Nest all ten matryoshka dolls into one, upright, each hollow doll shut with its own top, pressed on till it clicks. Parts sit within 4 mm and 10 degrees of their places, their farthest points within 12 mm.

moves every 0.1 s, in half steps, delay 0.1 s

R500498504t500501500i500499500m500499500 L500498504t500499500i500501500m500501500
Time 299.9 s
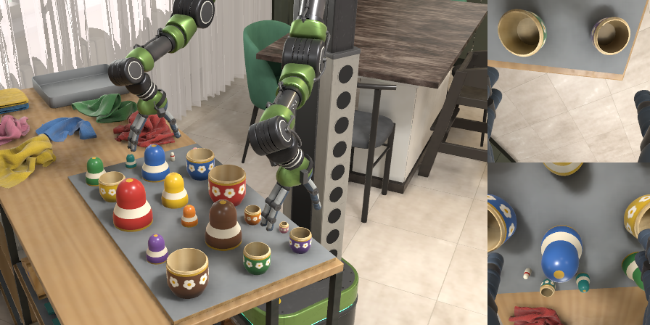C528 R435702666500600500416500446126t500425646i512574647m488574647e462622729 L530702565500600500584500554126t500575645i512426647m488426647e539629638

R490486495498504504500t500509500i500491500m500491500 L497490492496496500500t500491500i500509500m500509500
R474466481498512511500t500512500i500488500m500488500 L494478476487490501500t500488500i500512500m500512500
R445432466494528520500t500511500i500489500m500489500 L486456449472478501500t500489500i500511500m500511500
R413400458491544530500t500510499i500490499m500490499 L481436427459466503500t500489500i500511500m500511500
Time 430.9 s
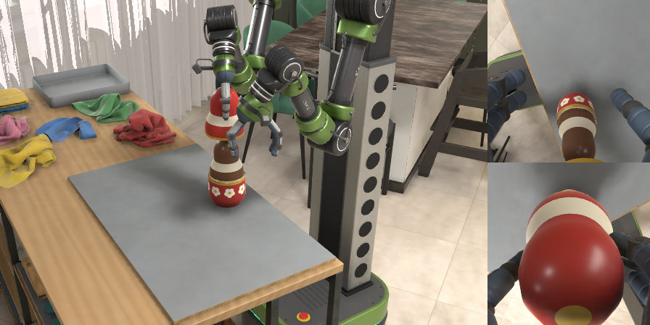C528 R488668644499600500489500599071t500456645i512545647m488545647e504678714 L507679603500600500402500478082t500550645i512451646m488451646e561689649

hold
hold
hold
R499516503502500499500
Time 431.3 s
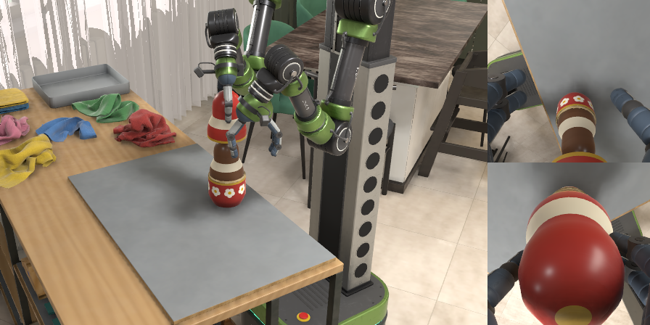C528 R489670644500600500488500599071t500456645i512545647m488545647e505679716 L507679603500600500402500478082t500550645i512451646m488451646e561689649

R498534501502500496500
R498558501
R498570501
R499580503
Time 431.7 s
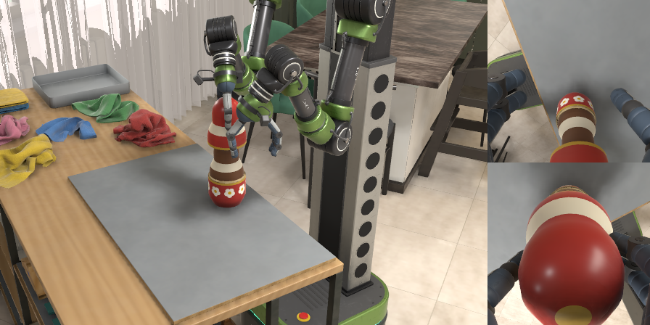C528 R488676644502600501488499599071t500456645i512545647m488545647e505680718 L507679603500600500402500478082t500550645i512451646m488451646e561689649

R499584503
R500584504
R500580504
R500568504
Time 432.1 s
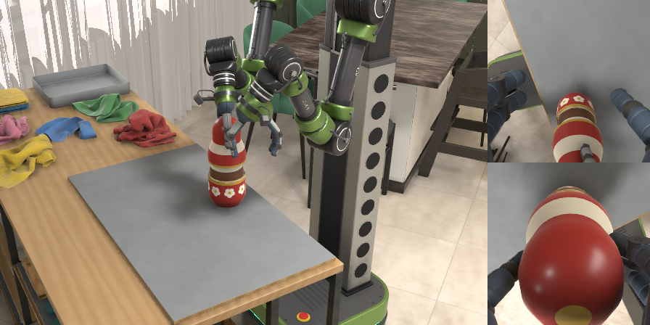C528 R488689644502600501488499599071t500456645i512545647m488545647e508685726 L507679603500600500402500478082t500550645i512451646m488451646e561689649

R501554502
R501540502500500500500
R501530502
R502526503
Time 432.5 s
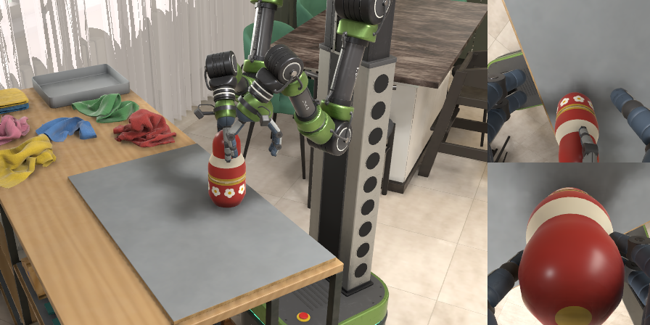C528 R488700644502600501488499599071t500456645i512545647m488545647e510687731 L507679603500600500402500478082t500550645i512451646m488451646e561689649

R502526503
R502532503
R500538504
R502538503
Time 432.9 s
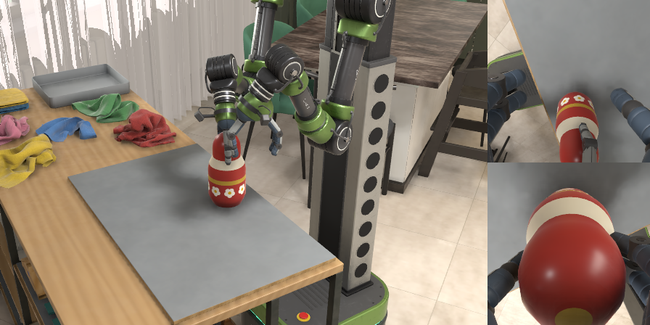C528 R488701644501600501488500599071t500457644i512545646m488545646e510687732 L507679603500600500402500478082t500550645i512451646m488451646e561689649

hold
R500520504
R500504504
R500492504
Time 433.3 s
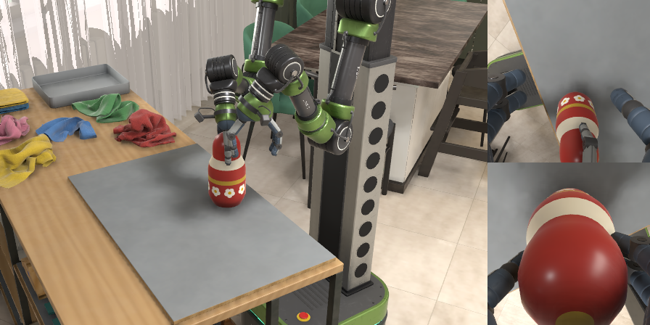C528 R488702644502600501488499599071t500457644i512546646m488546646e510687732 L507679603500600500402500478082t500550645i512451646m488451646e561689649

R502482503
R502472503
R502466503
R502472503
